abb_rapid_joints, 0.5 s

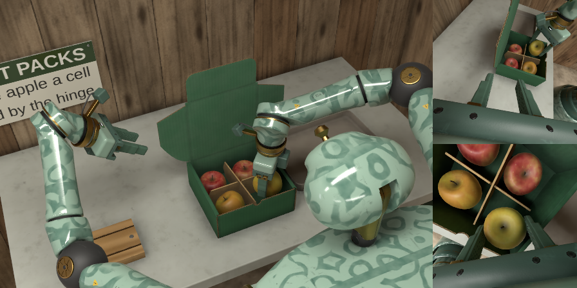R joints 127 14 -117 94 -95 79 3, 536 -45 86, 8 0 -100, 73 -68 6, 67. L joints 89 37 -37 64 -117 119 -96, 643 232 231, 9 -77 -64, -99 -12 0, 40. Torso joints 204. Base. Camera -267 382 1070, 68 -26 -69, -39 -92 -4
T_ROB_R: MoveAbsJ [127.1,14.3,-117.0,93.9,-95.4,79.5,2.6], vmax, fine, tool0;
T_ROB_R: g_MoveTo 67.2;
T_ROB_L: MoveAbsJ [88.9,37.4,-37.3,64.0,-117.0,119.1,-96.1], vmax, fine, tool0;
T_ROB_L: g_MoveTo 40.3;
Set_torso [204.4];
Set_base [0.0,0.0,0.0];

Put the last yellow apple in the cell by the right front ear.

T_ROB_R: MoveAbsJ [122.4,13.4,-118.9,93.2,-98.3,75.6,5.5], vmax, fine, tool0;
T_ROB_R: g_MoveTo 82.4;
T_ROB_L: MoveAbsJ [88.9,37.3,-37.3,63.8,-117.0,119.1,-96.1], vmax, fine, tool0;
Set_base [0.1,-0.1,0.0];
